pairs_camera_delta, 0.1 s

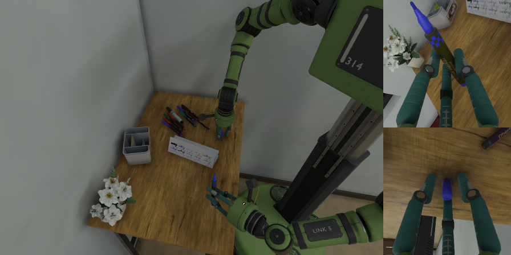R 135 31 1035, -2 67 74, -54 -63 56, 38. L 64 208 719, -69 -34 64, 72 -34 60, 23. Camera 799, -1 -68 -73

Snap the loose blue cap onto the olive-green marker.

R: position x=+0 y=+0 z=+0 rotation rx=+0.0 ry=+0.2 rz=-0.2 | L: position x=+0 y=+0 z=+0 grip=-22
